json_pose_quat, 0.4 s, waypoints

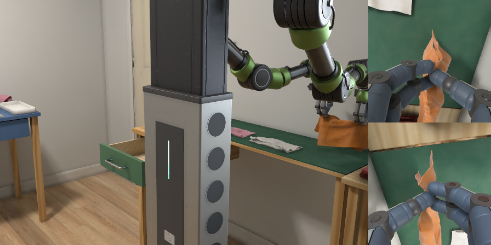R 772 -82 944, 0 0 -100, -100 3 0, 0, tips 0 -3 140, 12 6 143, -12 7 144. L 773 95 947, 0 0 -100, 100 2 0, 0, tips 0 8 141, 12 -3 142, -12 1 146. Base. Camera -820 -828 1337, 63 74 -24, 76 -64 0
{"right": {"position": [0.772, -0.082, 0.944], "rotation": [0.001, -0.696, 0.718, 0.001], "gripper": 0.000, "thumb": [0.000, -0.003, 0.140], "index": [0.012, 0.006, 0.143], "middle": [-0.012, 0.007, 0.144]}, "left": {"position": [0.773, 0.095, 0.947], "rotation": [0.000, 0.700, 0.714, 0.000], "gripper": 0.000, "thumb": [0.000, 0.008, 0.141], "index": [0.012, -0.003, 0.142], "middle": [-0.012, 0.001, 0.146]}, "base": [0.000, 0.000, 0.000]}

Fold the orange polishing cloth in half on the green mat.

{"right": {"position": [0.774, -0.082, 0.947], "rotation": [0.001, -0.697, 0.717, 0.000], "thumb": [0.000, 0.013, 0.130], "index": [0.012, -0.008, 0.136], "middle": [-0.012, -0.010, 0.135]}, "left": {"position": [0.776, 0.095, 0.952], "rotation": [0.002, 0.700, 0.714, -0.002], "thumb": [0.000, -0.012, 0.129], "index": [0.012, 0.006, 0.137], "middle": [-0.012, 0.023, 0.132]}}
